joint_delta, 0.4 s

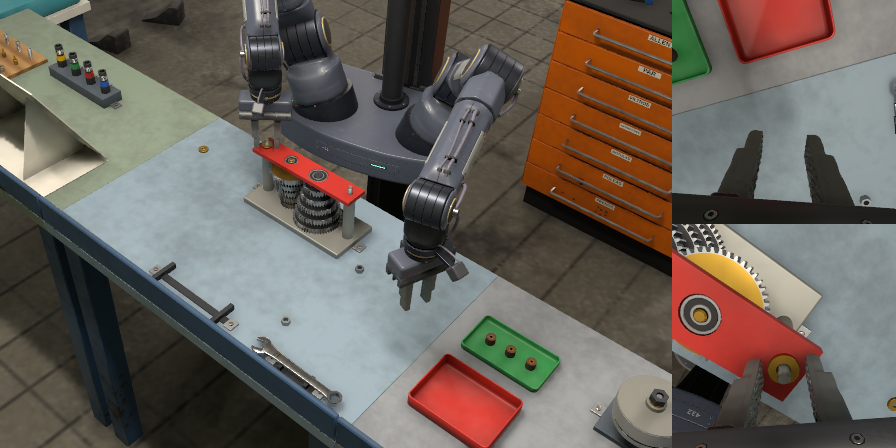R joints -22 14 -5 128 -25 48 10, 325 -151 151, 0 0 -100, 44 -90 0, 33. L joints 9 49 5 52 -24 78 -126, 620 324 171, 0 0 -100, 82 -57 0, 33. Torso joints 575. Base. Camera 1572 600 1246, -67 -31 -68, -44 90 3

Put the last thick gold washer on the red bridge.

R498477504492508530490503 L500499500501500500500500 B500500500
